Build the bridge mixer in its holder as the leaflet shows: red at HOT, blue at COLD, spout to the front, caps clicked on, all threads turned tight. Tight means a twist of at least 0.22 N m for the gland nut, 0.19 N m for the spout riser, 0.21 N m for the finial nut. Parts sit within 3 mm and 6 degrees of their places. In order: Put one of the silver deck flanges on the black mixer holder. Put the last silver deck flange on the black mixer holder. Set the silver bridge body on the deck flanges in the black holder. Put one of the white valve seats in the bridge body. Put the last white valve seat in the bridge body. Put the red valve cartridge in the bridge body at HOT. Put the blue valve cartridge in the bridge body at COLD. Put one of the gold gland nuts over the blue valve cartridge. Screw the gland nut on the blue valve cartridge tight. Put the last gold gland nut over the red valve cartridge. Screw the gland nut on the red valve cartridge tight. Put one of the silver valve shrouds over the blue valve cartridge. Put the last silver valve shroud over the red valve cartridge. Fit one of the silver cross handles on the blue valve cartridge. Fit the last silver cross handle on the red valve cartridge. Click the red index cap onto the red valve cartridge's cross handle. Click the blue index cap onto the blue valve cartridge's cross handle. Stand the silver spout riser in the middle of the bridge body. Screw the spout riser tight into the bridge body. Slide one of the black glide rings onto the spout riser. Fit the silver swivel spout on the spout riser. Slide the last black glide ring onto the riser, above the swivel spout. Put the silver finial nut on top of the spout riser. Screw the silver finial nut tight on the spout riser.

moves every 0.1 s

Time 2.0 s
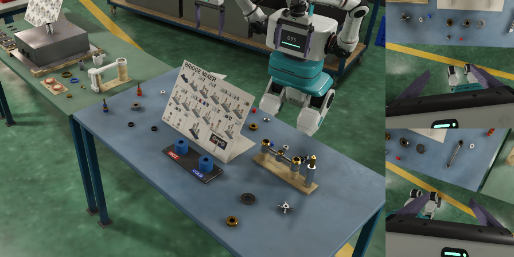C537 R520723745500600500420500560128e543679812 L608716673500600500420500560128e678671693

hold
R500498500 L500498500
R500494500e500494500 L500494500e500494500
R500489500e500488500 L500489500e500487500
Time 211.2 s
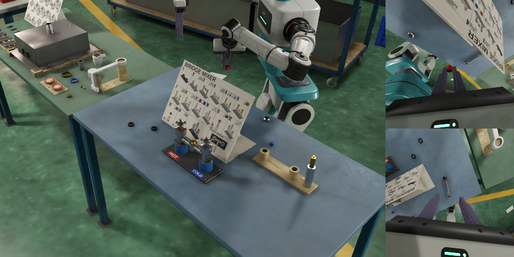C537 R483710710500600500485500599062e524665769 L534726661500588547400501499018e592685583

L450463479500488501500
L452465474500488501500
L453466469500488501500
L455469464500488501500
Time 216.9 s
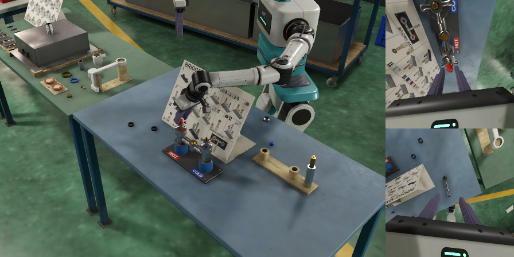C537 R483710710500600500485500599062e524665768 L486750593469588536425500434032e579693588

L506479494499502500500
L516480484498507499500
L527483474497513498500
L538485466495519496500
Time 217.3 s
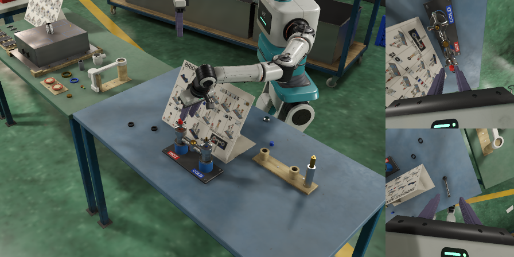C537 R483710710500600500485500599062e524665768 L495741584476590536416499446032e580689588

L546485462494522496503
L551486462494522497500
L554487464494521497504
L557488469493521497500
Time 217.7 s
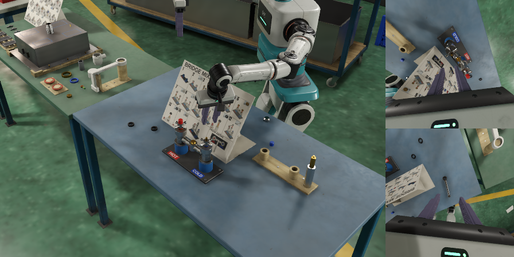C537 R483710710500600500485500599062e524665768 L517735568491594533403499475036e584686586

L560490476493522498506
L563492484493523498500
L564494495493523499500
L563497508492523500500
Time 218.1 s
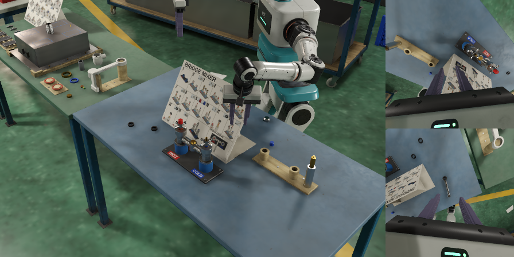C537 R483710710500600500485500599062e524665768 L544731563501597523400499510038e604687581

L560500519493523500504
L553505529494522500500
L547508536495521501500
L542512543495520501500
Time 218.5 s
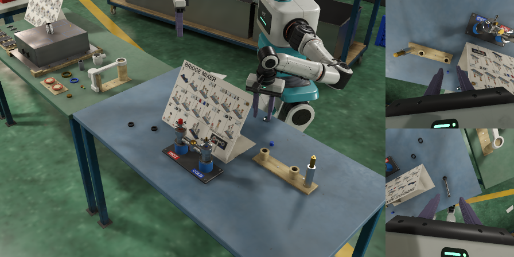C537 R483710710500600500485500599062e524665768 L567734576504599511409499541042e630693581

L538517547495520502500e548504514
L533523548496521503500e549493518
L528530547497521503500e545485522
L522538543497519503500e537485521
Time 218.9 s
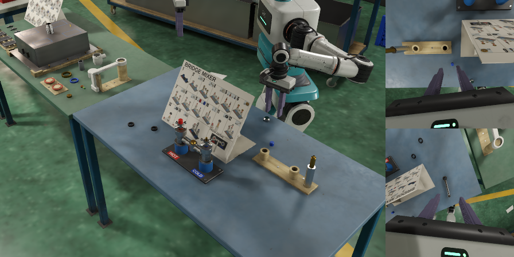C537 R483710710500600500485500599062e524665768 L581745595502600501426501567042e651692589

L517547535498516503500e530491519
L510555523500509502500e516494511
L504557511e501496501
L501551505e495498496
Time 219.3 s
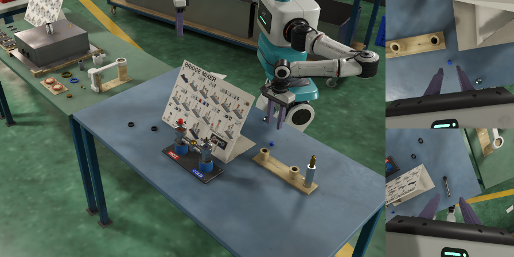C537 R483710710500600500485500599062e524665769 L585769604500600500434500575042e658689594

L501542502
L501529501
L500518500
L500511500
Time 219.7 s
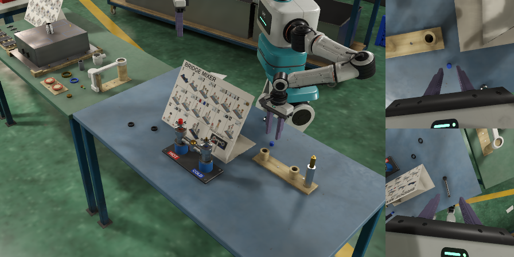C537 R483710710500600500485500599062e525665768 L585781604500600500434500575042e655688592

L500506500
L499503500
hold
hold
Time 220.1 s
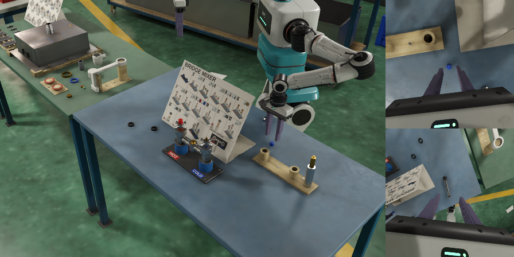C537 R483710710500600500485500599062e525665768 L585782604500600500434500575042e654688591

L500504500
L501509500
L501515499
L500518498
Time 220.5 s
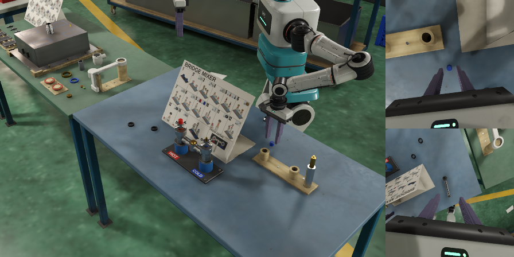C537 R483710710500600500485500599062e525665768 L585787604500600500434500575042e652688590

L500516499
L500511500500500500467
L500506499
hold
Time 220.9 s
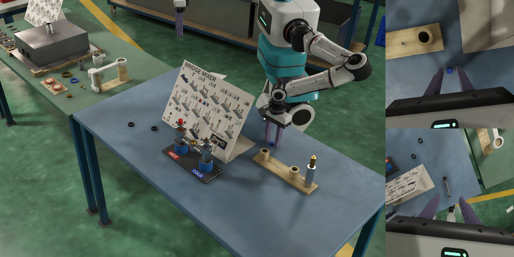C537 R483710710500600500485500599062e525665768 L585791603500600500434500575040e649688589

hold
L501500501
hold
L500500500
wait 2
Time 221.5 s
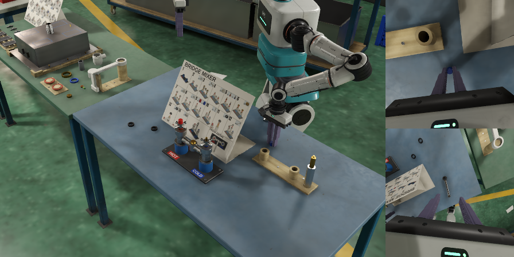C537 R483710710500600500485500599062e525665768 L585791603500600500434500575018e649688589

hold
L500488500e508501504
L500475500e515501508
L500461500e519500511
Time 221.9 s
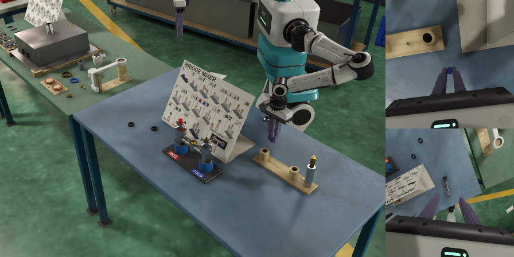C537 R483710710500600500485500599062e525665768 L585784603500600500434500575018e653689590

L500450500e517498511
L500445500e515501510
L500446500e508504506
L499455499
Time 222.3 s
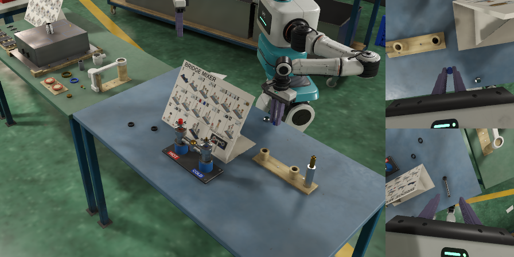C537 R483710710500600500485500599062e525665768 L585760603499600500434499575018e660689595

L496465496
L487474486
L476479476
L465483468
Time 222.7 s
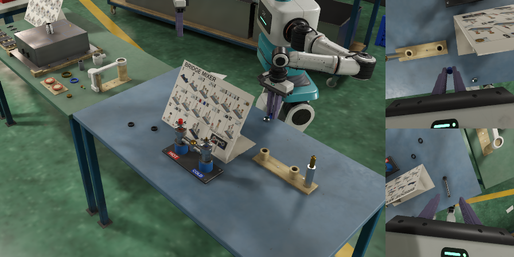C537 R483710710500600500485500599062e524665769 L577749596500600501434499575018e654689591

L458485463499500500500
L454487463
L452489465
L449491468
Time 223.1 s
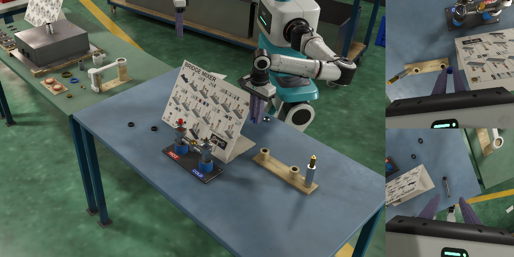C537 R483710710500600500485500599062e524665769 L557744580501600501434499575018e633690582

L447493470
L445495473
L444496476
Re501500500 L443498479e442501505
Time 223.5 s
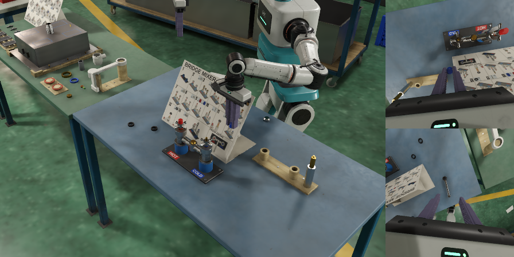C537 R483710710500600500485500599062e524665769 L533741569501600502434499575018e608692580

L445501483e444497510
L453503487
L463507491
L476510494
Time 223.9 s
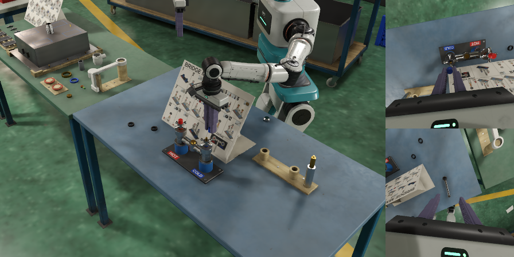C537 R483710710500600500485500599062e525665768 L514743565501600501434500575018e586692585

L486511496
L494509497
L498506499
L500504500
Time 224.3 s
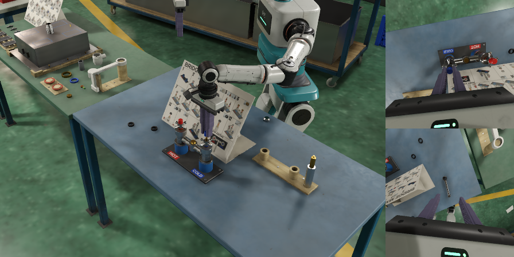C537 R483710710500600500485500599062e525665768 L512747564500600500434500575018e582693586

hold
hold
hold
L499501499
L499503499
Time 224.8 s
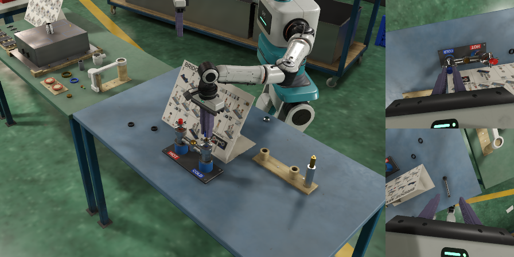C537 R483710710500600500485500599062e525665768 L512747564500600500434500575018e582693586

L499506499
L499508500
L500509500
L500510500
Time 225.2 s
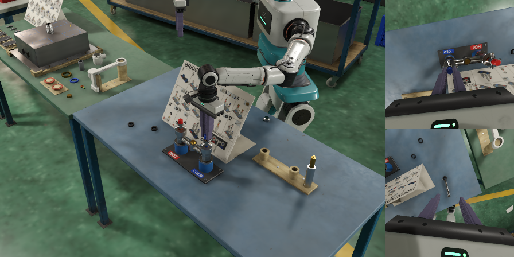C537 R483710710500600500485500599062e525665768 L512751564500600500434500575018e583694586

L499512500
L499510500
hold
hold
hold
